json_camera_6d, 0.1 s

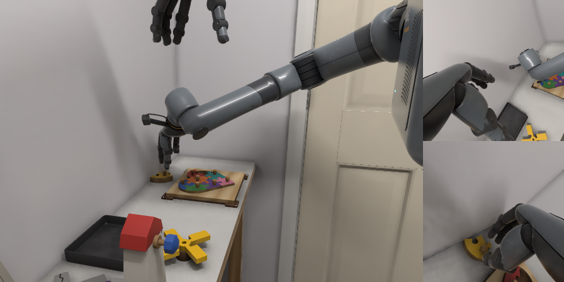R -136 61 947, -9 95 29, -27 -31 91, 26, tips 16 26 123, 25 68 125, 6 68 124, -13 40 66. L -27 -180 549, -1 96 27, 76 18 -62, 96, tips 17 13 122, 29 -106 123, 6 -107 125, -18 -107 121. Base. Camera 376, 1 -96 -27
{"right": {"position": [-0.136, 0.061, 0.947], "rotation": [-0.958, -0.007, -0.286, -0.270, -0.308, 0.912], "gripper": 0.026, "thumb": [0.016, 0.026, 0.123], "index": [0.025, 0.068, 0.125], "middle": [0.006, 0.068, 0.124], "ring": [-0.013, 0.040, 0.066]}, "left": {"position": [-0.027, -0.180, 0.549], "rotation": [0.646, -0.201, 0.737, 0.764, 0.181, -0.620], "gripper": 0.096, "thumb": [0.017, 0.013, 0.122], "index": [0.029, -0.106, 0.123], "middle": [0.006, -0.107, 0.125], "ring": [-0.018, -0.107, 0.121]}, "base": [0.000, 0.000, 0.000]}

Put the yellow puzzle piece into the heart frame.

{"right": {"position": [-0.143, 0.075, 0.951], "rotation": [-0.956, -0.007, -0.294, -0.279, -0.299, 0.913], "gripper": 0.018, "thumb": [0.016, 0.029, 0.123], "index": [0.025, 0.063, 0.125], "middle": [0.006, 0.063, 0.124], "ring": [-0.013, 0.040, 0.067]}, "left": {"position": [-0.028, -0.180, 0.549], "rotation": [0.646, -0.203, 0.736, 0.763, 0.181, -0.621], "gripper": 0.096, "thumb": [0.017, 0.013, 0.122], "index": [0.029, -0.106, 0.123], "middle": [0.006, -0.107, 0.125], "ring": [-0.018, -0.107, 0.121]}, "base": [0.000, 0.000, 0.000]}
